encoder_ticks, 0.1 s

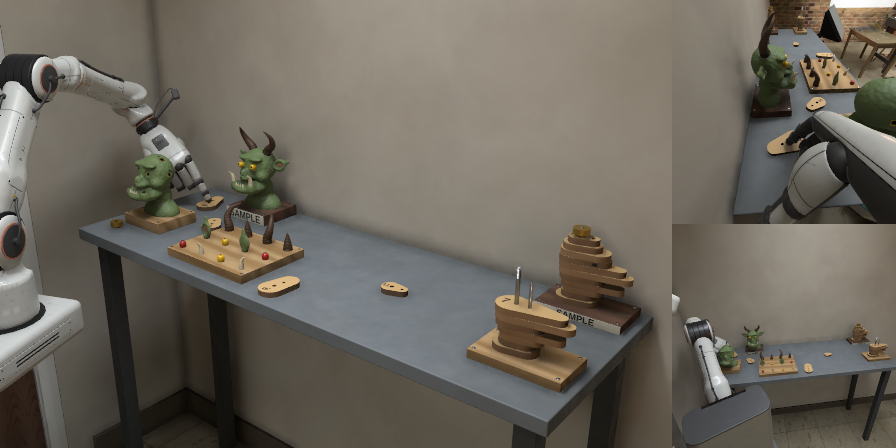R joints -3 29 84 -63 89 136, 707 -127 906, 49 -20 -85, -67 -70 -23, 96, tips 21 -16 175, 22 142 178, 9 62 105, -14 57 94, -30 55 84. Torso joints 384. Base. Camera -1061 -1113 1513, 89 29 -35, 31 -95 -1
2012,2372,3000,1329,3058,3599,96,21,-16,175,22,142,178,9,62,105,-14,57,94,-30,55,84,384,0,0,2048

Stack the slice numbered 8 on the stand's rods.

2005,2381,2987,1334,3061,3601,94,21,-16,175,21,137,179,9,61,105,-14,58,93,-30,55,84,384,0,0,2048
